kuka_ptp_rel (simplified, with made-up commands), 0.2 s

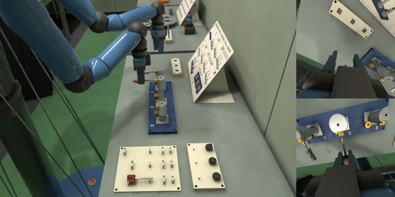R joints -37 14 94 0 -108 52, 431 50 149, 0 0 -100, -26 -97 0, 19. L joints 15 31 66 0 -98 -8, 601 356 142, 0 0 -100, 13 -99 0, 52. Torso joints 837. Base. Camera 257 -886 707, 17 80 -57, 97 -24 -5

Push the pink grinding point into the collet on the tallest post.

R: PTP_REL {A1 0.31, A2 0.39, A3 -0.45, A4 -0.01, A5 0.04, A6 -0.31}
R: GRIP(0.0)
L: PTP_REL {A1 0.04, A2 0.06, A3 -0.14, A4 0.02, A5 0.07, A6 -0.04}
